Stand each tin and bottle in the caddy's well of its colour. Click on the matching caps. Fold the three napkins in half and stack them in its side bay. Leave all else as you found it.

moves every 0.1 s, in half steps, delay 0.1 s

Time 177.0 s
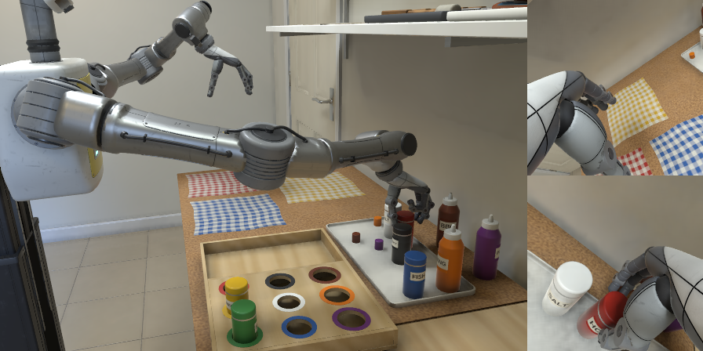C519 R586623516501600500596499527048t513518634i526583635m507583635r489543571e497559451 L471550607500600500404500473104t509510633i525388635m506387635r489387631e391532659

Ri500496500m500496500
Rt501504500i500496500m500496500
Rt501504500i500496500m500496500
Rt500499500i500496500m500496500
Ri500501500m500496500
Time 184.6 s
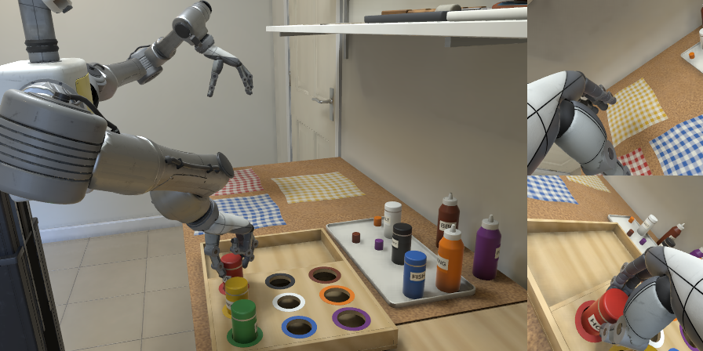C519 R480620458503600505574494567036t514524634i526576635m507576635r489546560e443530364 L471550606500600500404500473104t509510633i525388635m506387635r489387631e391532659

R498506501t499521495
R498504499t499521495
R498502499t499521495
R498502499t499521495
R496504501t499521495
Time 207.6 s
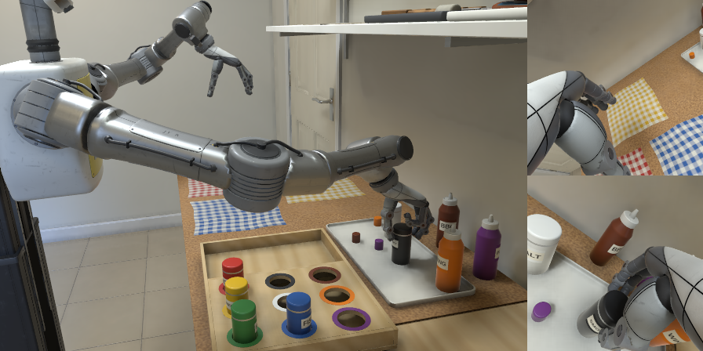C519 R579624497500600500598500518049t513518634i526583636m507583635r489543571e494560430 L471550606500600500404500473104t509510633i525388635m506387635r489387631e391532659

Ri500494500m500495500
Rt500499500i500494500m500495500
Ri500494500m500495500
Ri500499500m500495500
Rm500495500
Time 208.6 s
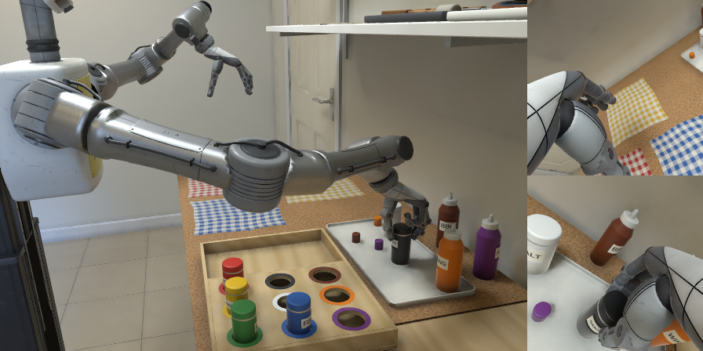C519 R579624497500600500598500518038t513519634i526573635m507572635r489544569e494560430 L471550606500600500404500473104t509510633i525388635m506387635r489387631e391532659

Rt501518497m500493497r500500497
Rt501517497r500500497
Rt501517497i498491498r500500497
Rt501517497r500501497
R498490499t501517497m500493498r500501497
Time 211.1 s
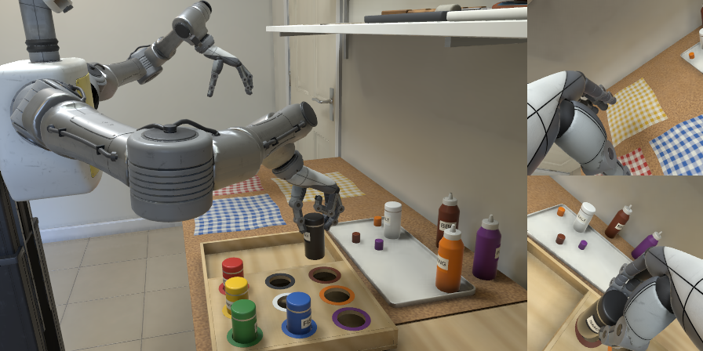C519 R522604471501600500595499531036t514520634i527573635m507572635r489547560e470543382 L471550606500600500404500473104t509510633i525388635m507387635r489387631e391532659

R421502465501494502500t502524495
R438510473501494502500t502524495
R454522480t502524495
R471528488t502524495
R486526494499500502500t502524495
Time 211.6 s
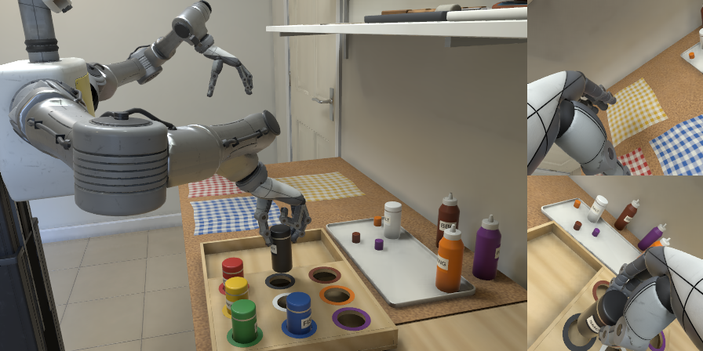C519 R505607464501600501594499535036t514520634i527573635m507572635r489547560e459537372 L471550606500600500404500473104t509510633i525388635m506387635r489387631e391532659

R493518498t502524495
Rt502524495
R498500501t502524495
Rt502524495
Rt502524495
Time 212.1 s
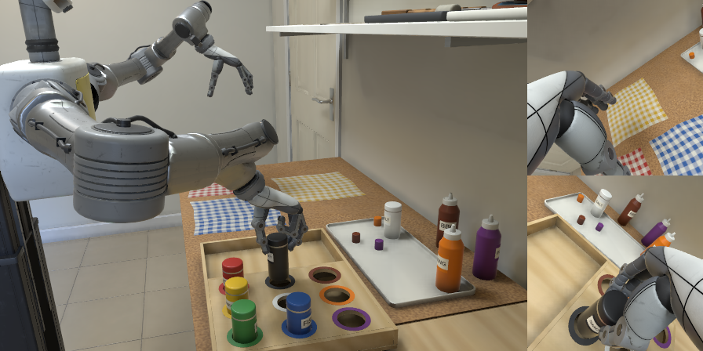C519 R504611464500600500594500535036t514520634i527573635m507572635r489547560e459539372 L471550606500600500404500473104t509510633i525388635m506387635r489387631e391532659

Rt502524495
Rt502524495
Rt502524495
R498498501t502524495
Rt502524495
Rt502524495
Rt502524495
Rt502524495
R499500498t502524495
R501504498502500499500t502524495
R501506498t502524495m499491497
R500506500502500501500t502524495
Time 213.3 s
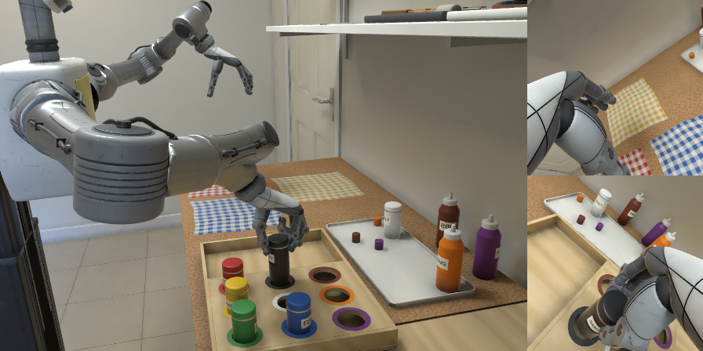C519 R505612463500600501594500535036t514520634i527573635m507572635r489547560e459539372 L471550606500600500404500473104t509510633i525388635m507387635r489387631e391532659

R498506501t502524495
R498504499t502524495
R498504499t502524495
R498504501t502524495
R498506501t502524495
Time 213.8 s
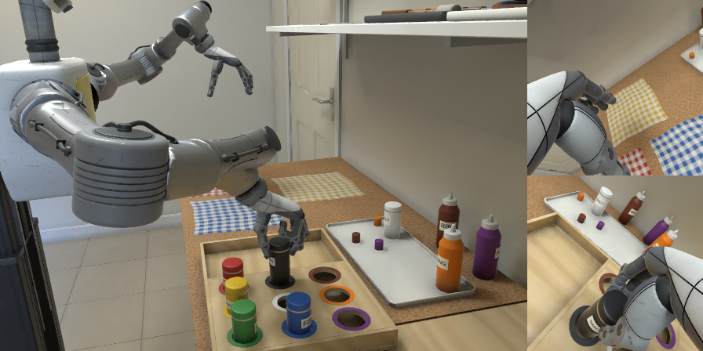C519 R505614463499600501594500535036t514520634i527573635m506572635r489547560e458540372 L471550606500600500404500473104t509510633i525388635m507387635r489387631e391532659

R498506501t502524495
R498506501t502524495
R498506499t502524495
R498506499t502524495
R498508501t502524495
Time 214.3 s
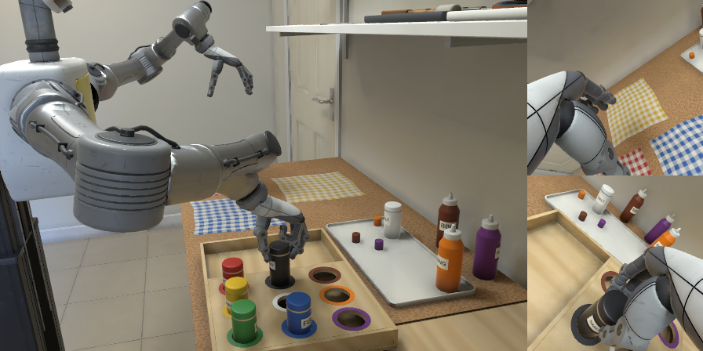C519 R505616463499600501594501535036t514520634i527573635m506572635r489547560e459542372 L471550606500600500404500473104t509510633i525388635m506387635r489387631e391532659

R498508501t502524495
R498508501t502524495
R498508499t502524495
R498510499t502524495
R498510499t502524495
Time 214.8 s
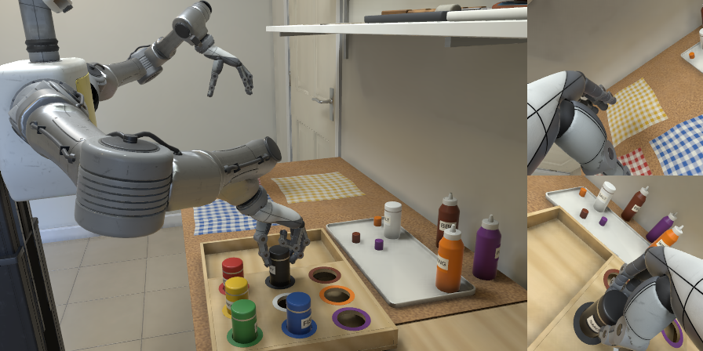C519 R505619464499600502594501535036t514520634i527573635m506572635r489547560e459544373 L471550606500600500404500473104t509510633i525388635m507387635r489387631e391532659

R498508501t502524494
R498508501t502524494
R498508501t502524494
R498506501t502524495
R498502499t502524495
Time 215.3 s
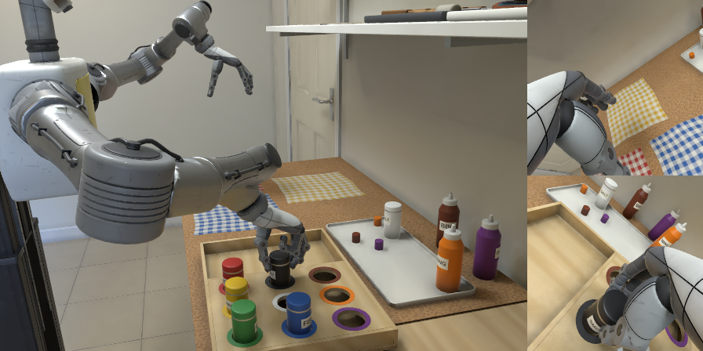C519 R505622464499600502594500535036t514521634i527573635m506572635r489547560e459545373 L471550606500600500404500473104t509510633i525388635m507387635r489387631e391532659

R498502499t502524495
R498502499t502524495
R498504501t502524494
R498504501t502524494
R498504499t502524494
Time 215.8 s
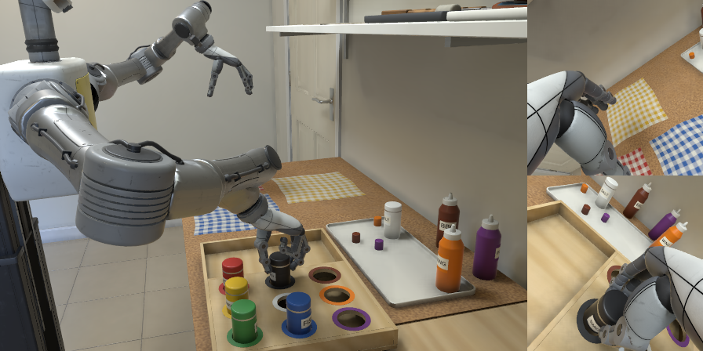C519 R505622464499600502594500535036t514521634i527573635m506572635r489547560e459546373 L471550606500600500404500473104t509510633i525388635m506387635r489387631e391532659

R498498499t502524494
Rt502524494
Rt502523494
Rt502524494
Rt502524495
Rt502524495
Rt501513498i498493499m500495499
Rt500501500i500499500m500499500
Rt500499500i500501500m500501500
hold
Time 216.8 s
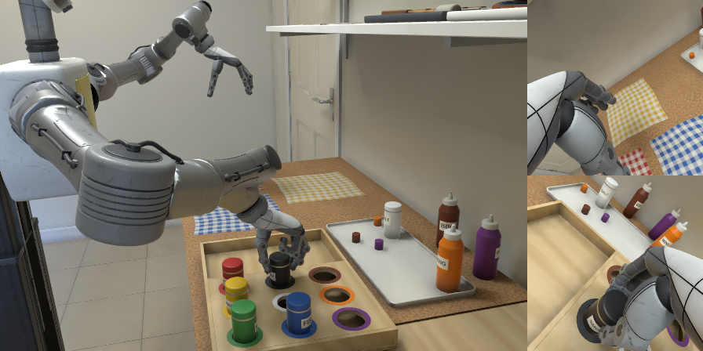C519 R505622464499600502594500535038t513519634i527574636m506572635r489547560e459546373 L471550606500600500404500473104t509510633i525388635m506387635r489387631e391532659

Ri500501500m500501500
Rt500500499i500501500m500501500
Rt499496500i500505500m500505500
Rt499493500i499511500m500513500r500498505
Rt499492500i499512500m500513500r500497507
Rt499497500i499507500r500497507
Rt500501500r500499506
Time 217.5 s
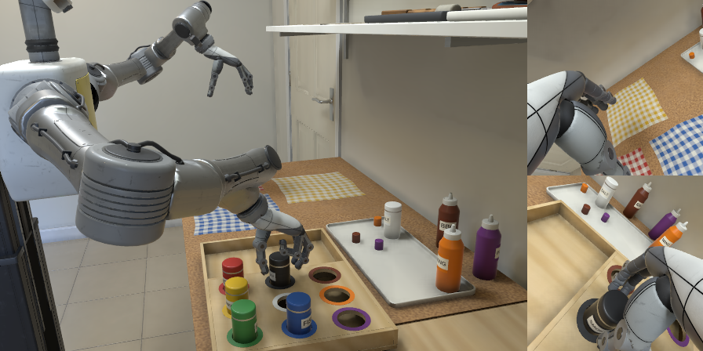C519 R505622464499600501594500535059t512511634i526586636m506586635r489544566e459546373 L471550606500600500404500473104t509510633i525388635m507387635r489387631e391532659

hold
Rt500502500r500500503
hold
Rt500501500
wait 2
R498488501
R498474501499500498500
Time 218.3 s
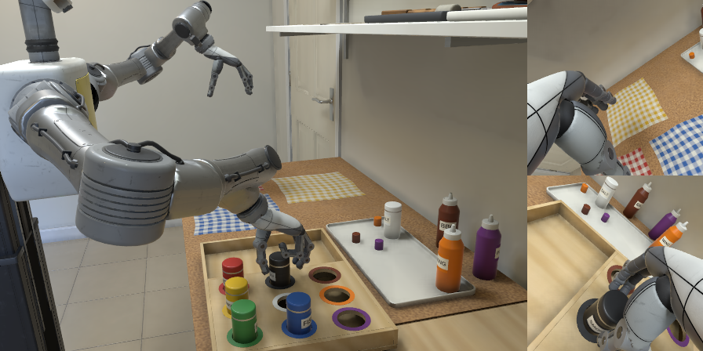C519 R505622464499600501594500535058t513514634i526587636m506588635r489544571e459546373 L471550606500600500404500473104t509510633i525388635m507387635r489387631e391532659

R500456500
R501444502499500498500
R507444508498500499500
R515452516
R531466528
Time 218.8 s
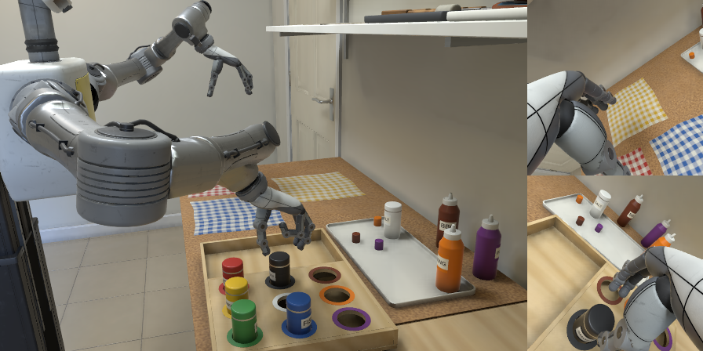C519 R506610465501600500594499535058t513514634i526587636m506588635r489544571e459540373 L471550606500600500404500473104t509510633i525388635m506387635r489387631e391532659

R543480539500502500500i500501500
R557490550
R566494560500502500500
R571498564499502498500
R572498566499504498500t500499500
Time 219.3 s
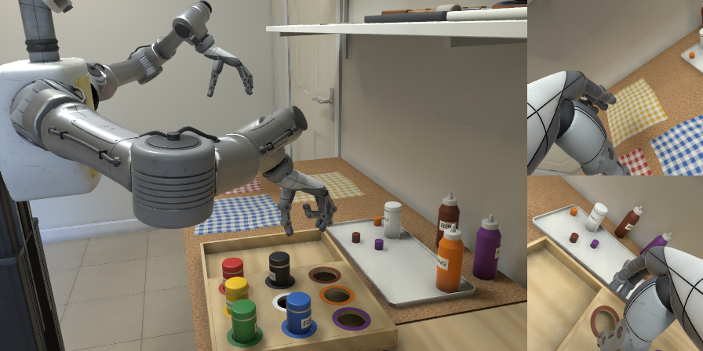C519 R521607477499600500594500533058t513514634i526588636m506588635r489544571e471546383 L471550606500600500404500473104t509510633i525388635m507387635r489387631e391532659

R572498566
R574498566
R574498566501502498500
R574498566501504498500i500501500m501501500
R574498566
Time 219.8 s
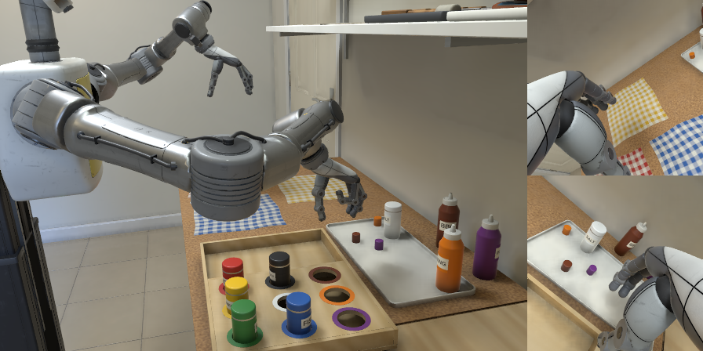C519 R540607495499600500595501531059t512513634i526588636m506588635r489544571e485552402 L471550606500600500404500473104t509510633i525388635m507387635r489387631e391532659

R576498565
R576498565501502496500
R574498566501504496500
R573498564
R573498564501504498500
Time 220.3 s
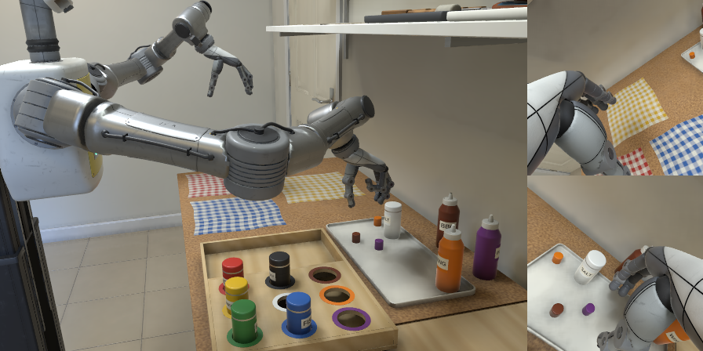C519 R560607513499600500596501529060t512513634i526589636m507589635r489544571e495554425 L471550607500600500404500473104t509510633i525388635m507387635r489387631e391532659

R573498562
R570498559
R558504549501502496500
R545514539501504496500
R532528524
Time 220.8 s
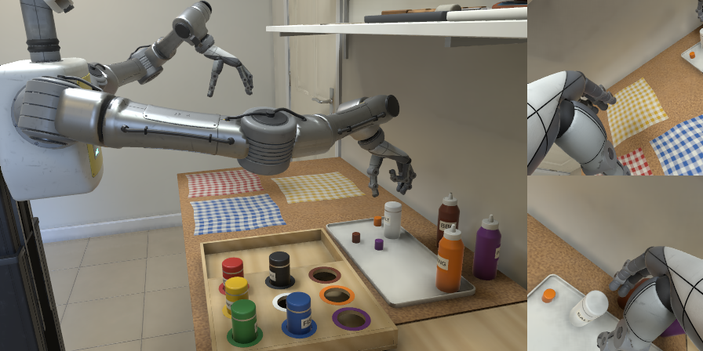C519 R578607529499600500596501527060t512513634i526589636m507589635r489544571e499552451 L471551607500600500404500473104t509510633i525388635m506387635r489387631e391532659

R521538515i500499500
R512542505
R504540499t500501500m500499500
R499536496
R498530494
